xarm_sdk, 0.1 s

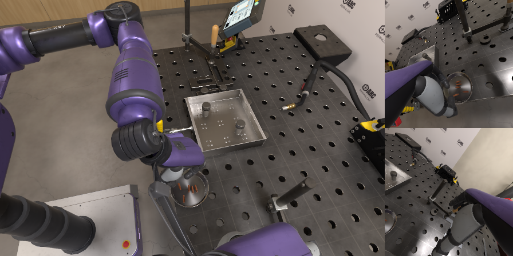R 738 -313 290, 0 0 -100, 100 0 0, 168, tips 26 -19 216, 37 182 218, 7 183 219, -22 184 213, -49 181 180. L 632 -41 87, -20 -8 -98, -92 -33 22, 17, tips 29 -52 196, 30 -113 198, 10 -76 130, -17 -70 116, -37 -68 104. Camera 606 -301 826, 14 53 -83, 97 -23 2
right.set_servo_cartesian([738.5, -313.2, 290.1, -179.9, 0.1, 89.9])
right.set_gripper_position(850)
right.move_thumb(26.2, -18.5, 216.2)
right.move_index(36.9, 182.4, 218.3)
right.move_middle(7.0, 183.2, 219.3)
right.move_ring(-21.9, 183.9, 212.8)
right.move_little(-49.1, 180.8, 180.0)
left.set_servo_cartesian([632.5, -41.1, 87.1, 167.3, -0.6, -70.0])
left.set_gripper_position(85)
left.move_thumb(29.0, -51.6, 196.4)
left.move_index(30.2, -112.7, 198.2)
left.move_middle(10.5, -76.5, 130.3)
left.move_ring(-17.4, -70.4, 115.6)
left.move_little(-37.4, -68.3, 104.0)

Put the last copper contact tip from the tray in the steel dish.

right.set_servo_cartesian([738.3, -313.6, 289.6, -180.0, 0.1, 89.9])
right.move_thumb(26.1, -18.5, 216.2)
right.move_index(36.9, 182.3, 218.3)
right.move_middle(6.9, 183.1, 219.3)
right.move_ring(-22.0, 183.8, 212.8)
right.move_little(-49.1, 180.7, 180.0)
left.set_servo_cartesian([619.5, -32.5, 136.2, 166.9, -0.2, -70.1])
left.set_gripper_position(113)
left.move_thumb(29.0, -47.6, 195.4)
left.move_index(29.8, -116.1, 198.1)
left.move_middle(10.0, -76.2, 129.9)
left.move_ring(-17.6, -70.9, 115.7)
left.move_little(-37.0, -68.4, 103.4)
